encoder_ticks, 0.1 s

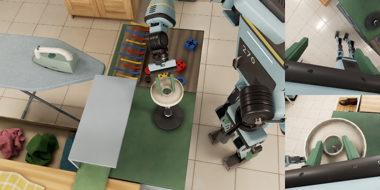R joints 122 40 -119 105 137 -31 137, 469 -57 274, 14 74 -66, 98 -18 0, 46. L joints -12 145 39 83 140 -99 26, 401 313 519, 0 0 -100, 0 -100 0, 110. Torso joints 515. Base. Camera 698 519 1323, -10 -49 -87, -93 37 -10
3432,2508,697,3246,3602,1699,3608,46,1912,3695,2489,2996,3639,917,2349,110,515,0,0,2048

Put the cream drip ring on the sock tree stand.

3395,2506,692,3247,3587,1725,3596,37,1912,3695,2489,2996,3639,917,2349,110,515,0,0,2048
